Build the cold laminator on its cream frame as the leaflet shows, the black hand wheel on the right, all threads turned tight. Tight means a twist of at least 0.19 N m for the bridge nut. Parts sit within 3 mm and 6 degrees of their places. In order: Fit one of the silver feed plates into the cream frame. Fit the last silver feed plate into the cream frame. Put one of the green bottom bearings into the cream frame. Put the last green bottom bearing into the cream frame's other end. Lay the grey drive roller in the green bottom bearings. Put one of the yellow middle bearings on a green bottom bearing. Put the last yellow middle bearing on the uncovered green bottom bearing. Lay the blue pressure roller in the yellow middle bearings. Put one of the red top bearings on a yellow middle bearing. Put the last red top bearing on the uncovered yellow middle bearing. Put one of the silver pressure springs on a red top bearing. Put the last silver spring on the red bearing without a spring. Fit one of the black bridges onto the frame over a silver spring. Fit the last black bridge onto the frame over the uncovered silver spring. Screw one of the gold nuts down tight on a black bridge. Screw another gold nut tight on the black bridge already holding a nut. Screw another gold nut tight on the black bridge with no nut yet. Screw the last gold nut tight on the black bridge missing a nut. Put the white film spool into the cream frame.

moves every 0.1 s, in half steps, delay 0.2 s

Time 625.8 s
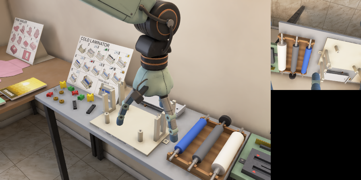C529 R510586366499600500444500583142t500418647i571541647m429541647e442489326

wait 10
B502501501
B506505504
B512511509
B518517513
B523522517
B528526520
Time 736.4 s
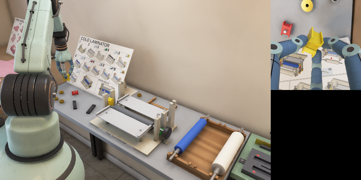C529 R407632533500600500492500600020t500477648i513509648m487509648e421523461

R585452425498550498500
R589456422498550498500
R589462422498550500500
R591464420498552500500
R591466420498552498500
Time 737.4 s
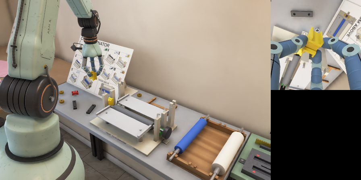C529 R458611487499600501580500560020t500477648i513509648m487509648e441494423

R595480418498552500500
R595482418498552500500
R595484418498552498500
R597488418498554498500
R597492416498554498500
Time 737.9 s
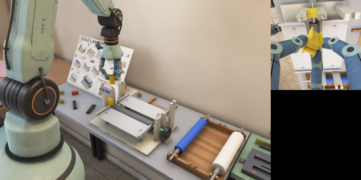C529 R480606467499600500598501520020t500477648i513509648m487509648e444489410

R597496416498554498500
R597498416498552498500
R597504418498552500500
R595512420498552500500
R589522424498548498500
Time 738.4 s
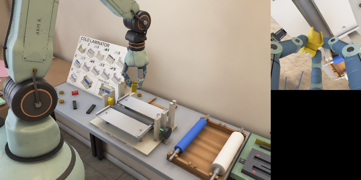C529 R506605444499600500595501469020t500477648i513509648m487509648e449490406

R580532431498544498500
R561542448498534498500
R542546465498522498500
R525540482500512498500
R510528493
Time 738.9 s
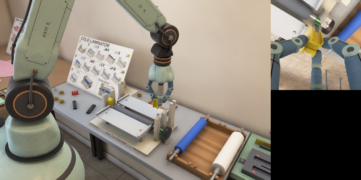C529 R525615428499600500578501437020t500477648i513509648m487509648e463495406

R502514498
hold
R500500500
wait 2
R500504502498500498500
R500506504
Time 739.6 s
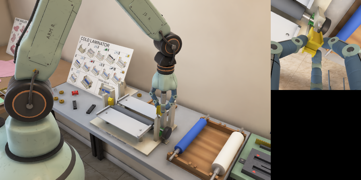C529 R526618427499600500577501437020t500477648i513509648m487509648e466496407

R500506504496500498500
R502506504496500496500
R502506502
R500504500
R500504500
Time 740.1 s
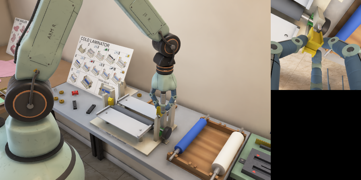C529 R526620428502600497577497437020t500477648i513509648m487509648e466497408

R500506500
R500508500
R498508500
hold
R500502500
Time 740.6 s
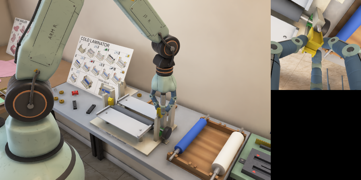C529 R526621428502600497577497437020t500477648i513509648m487509648e467497408

hold
hold
R500508500
R500518500
R500528500
R500536500
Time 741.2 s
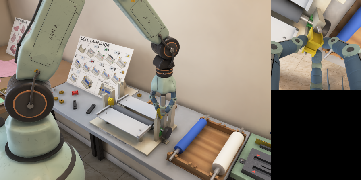C529 R526623428502600497577497437020t500477648i513509648m487509648e468498409

R500544500
R500546500502500500500
R500544500
R500536500
R500526500500500500500
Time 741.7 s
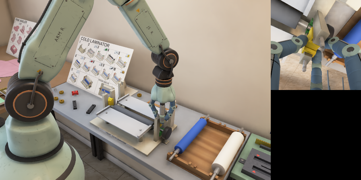C529 R526634428501600498577498436020t500477648i513509648m487509648e475503412

R498516500
R500506500
R500502500
hold
hold
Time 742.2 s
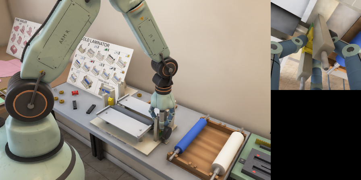C529 R526639428501600498577498436020t500477648i513509648m487509648e478505413

Rt500495499i504502500m497502500
Rt500496498m496502500
Rt500496498m496502500
Rt500494499i504502500m497501500
Rt500491501i502501500m499500500
Rt500492501i501500499m500499499
Ri500499499m500499499
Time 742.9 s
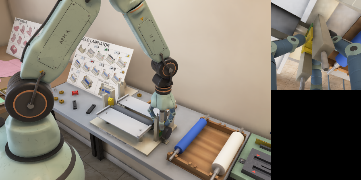C529 R526639428501600498577498436033t500468646i517512648m483511648e478505413

hold
hold
hold
R500488500
R500472500
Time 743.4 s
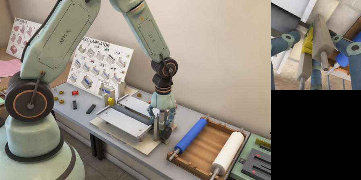C529 R526639428501600498577498436035t500463647i517511647m483511647e478505413

R500452500
R500436500
R502424500
R504422500t500501500m499500500
R514436499i501500500
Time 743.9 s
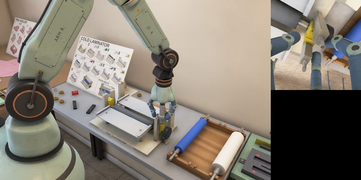C529 R526627428502600498577498436035t500463647i517511647m483511647e469498409

R526456498500500502500
R542476497
R556496495500500502500m500500499
R572520494
R582540493502500502500
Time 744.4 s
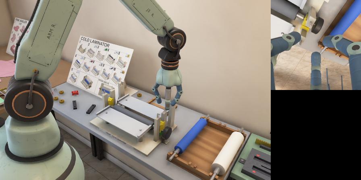C529 R533614428501600498577498436035t500464647i518511647m482511647e469498407

R582558493
R576568493
R556568495
R534560496
R514546499
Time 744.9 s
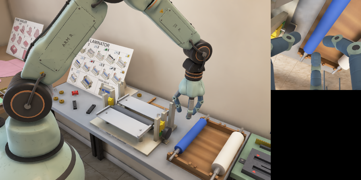C529 R553628426499600499577501437035t500464647i518511647m482510646e489513410

R504530500
R500514500
hold
hold
Ri511506499m490506500
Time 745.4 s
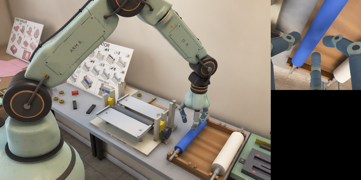C529 R557637425499600499577500437035t500464647i518511647m482510646e493517411

Ri516509501m484509502
Ri517509501m482510502
Ri518510501m482510501
Ri517510499m483510499
hold
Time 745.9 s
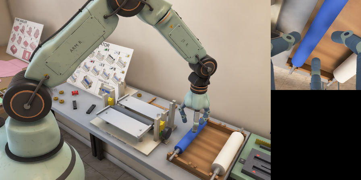C529 R556637425499600499577500437067t500464647i539523648m461522648e493517411

hold
hold
hold
hold
R500510500
R500522502
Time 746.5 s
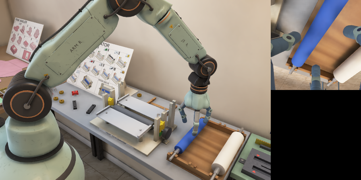C529 R556637425499600499577500437082t500464647i548528647m452528647e493517411

R502534502502500502500
R504542502
R502546500
R500542502
R500532500
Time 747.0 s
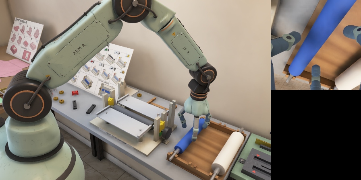C529 R557646426498600500577501437082t500464647i548528647m452528647e497522412

R500522500
hold
hold
hold
R500500500t500508503i488492500m513493500
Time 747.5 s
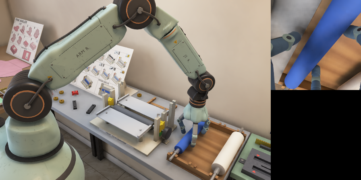C529 R557651426499600500577501437082t500464647i548528647m452528647e499525412

hold
Rt500510502i488493500m512493500
Rt500514498i488493499m511492499
Rt500514497i488493498m512491498
Rt500517495i488492497m511490497
